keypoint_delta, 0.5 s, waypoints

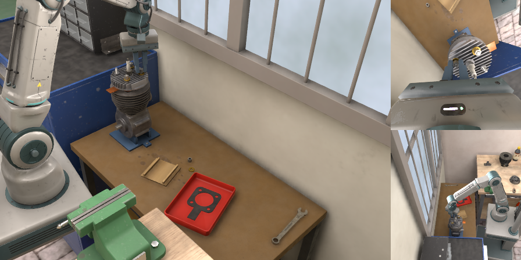R -164 662 1172, -1 100 1, -96 0 -29, 13. Base. Camera 943, 1 61 79, 100 -2 0

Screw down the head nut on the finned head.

R501500500510501498492501501 B500500500
